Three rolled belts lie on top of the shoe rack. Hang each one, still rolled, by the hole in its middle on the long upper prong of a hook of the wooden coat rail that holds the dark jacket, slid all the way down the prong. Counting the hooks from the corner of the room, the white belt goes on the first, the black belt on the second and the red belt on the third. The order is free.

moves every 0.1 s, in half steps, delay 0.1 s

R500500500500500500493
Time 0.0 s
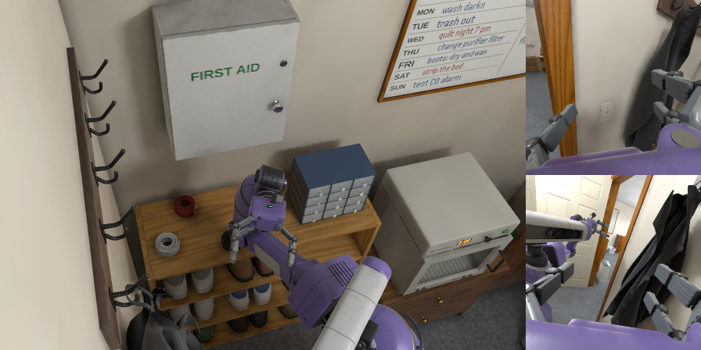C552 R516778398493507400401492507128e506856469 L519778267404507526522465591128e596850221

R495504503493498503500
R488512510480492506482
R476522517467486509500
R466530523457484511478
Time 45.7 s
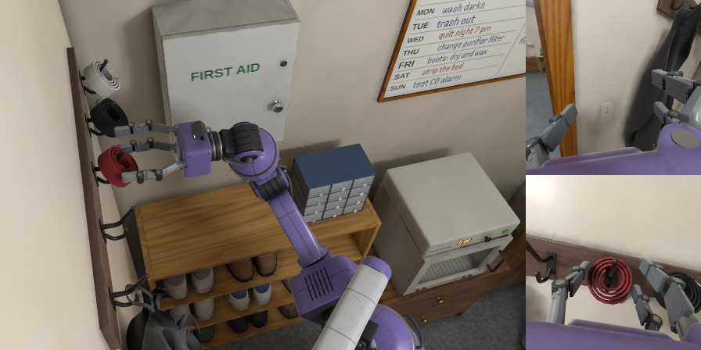C552 R443698410405494471471500596085e519778461 L518778267404507525522465591128e596850221

R500500500500500500520
hold
hold
hold
hold
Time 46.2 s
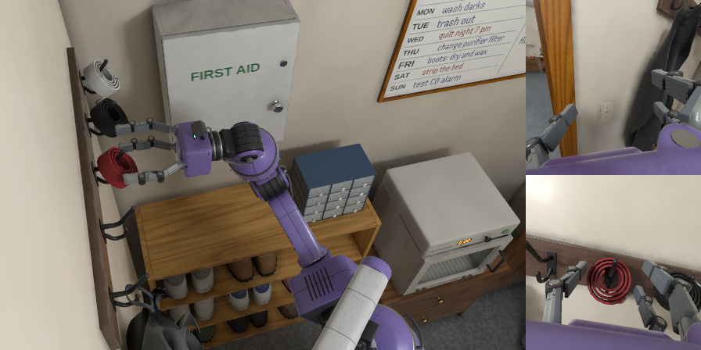C552 R443698410405494471470500596101e519778461 L518778267404507525522465591128e596850221

hold
R502500500
R521500507
R546498514
R569498521
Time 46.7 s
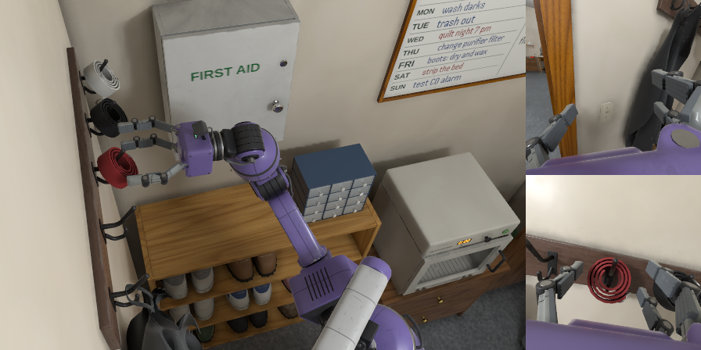C552 R444698411405494471471500596105e520778462 L518778267404507526522465591128e596850221

R582502526500500500509
R590508528
R590516530500500498519
R588520528
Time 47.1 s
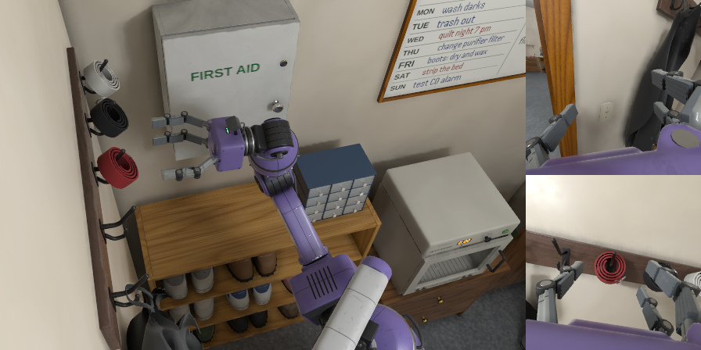C552 R462699416405493471471500596105e524780468 L519778267404507526522465591128e596850221

R584522527500500498522
R567518521
R542514513
R517508506
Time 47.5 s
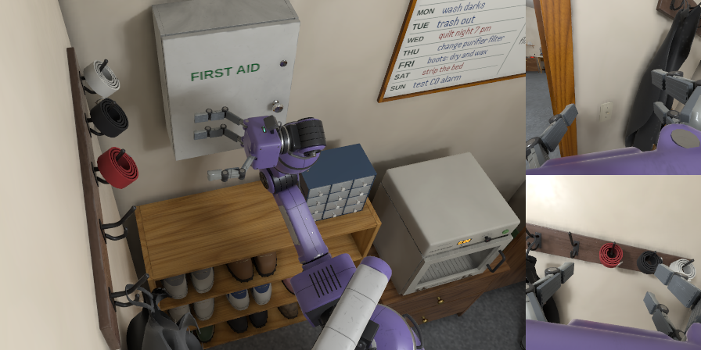C552 R480703422404493471471500596128e528784473 L519778267404507526522465591128e596850221

hold
hold
R500498498
hold
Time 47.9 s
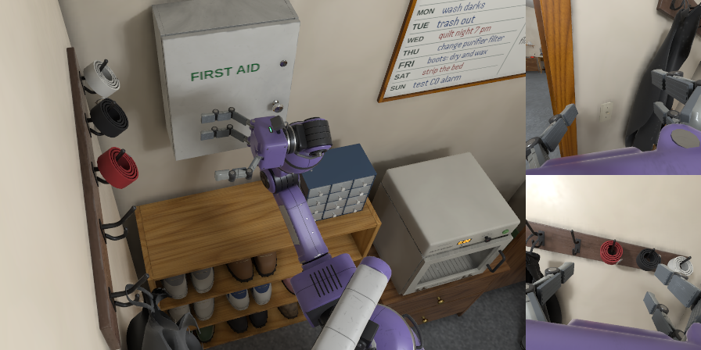C552 R482704423404494471471500596128e528785473 L518778267404507526522465591128e596850221

R500500500
hold
hold
hold
